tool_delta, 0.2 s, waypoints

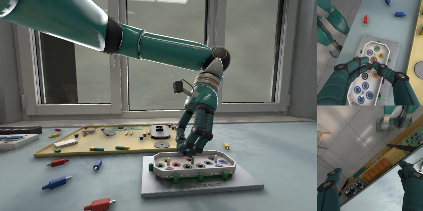R 369 -56 -30, 0 100 0, -83 0 56, 126, tips 0 -75 146, 12 74 147, -12 74 147. L 57 121 274, -39 87 -30, -35 16 92, 8, tips 0 13 145, 12 -10 146, -12 -13 146. Base. Head 34 6. Camera 182, 0 10 100, 100 0 0

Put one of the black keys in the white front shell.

R500500501500500500500 L492496514501500498492t500498500i500500500m500504499 B500500500
